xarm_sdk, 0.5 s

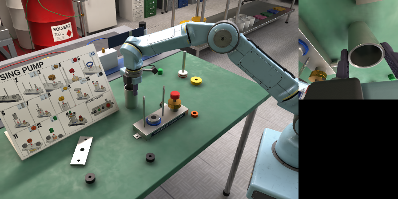R 709 81 90, 0 0 -100, 92 -40 0, 57. Base. Camera 241 816 693, 38 -71 -59, -88 -48 0
arm.set_servo_cartesian([708.6, 81.3, 89.9, 179.8, -0.2, 66.2])
arm.set_gripper_position(668)
base.move(0.0, 0.0, 0.0)

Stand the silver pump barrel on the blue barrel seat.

arm.set_servo_cartesian([700.9, 85.1, 108.9, 179.7, -0.2, 66.2])
arm.set_gripper_position(548)
base.move(0.0, -0.1, 0.0)
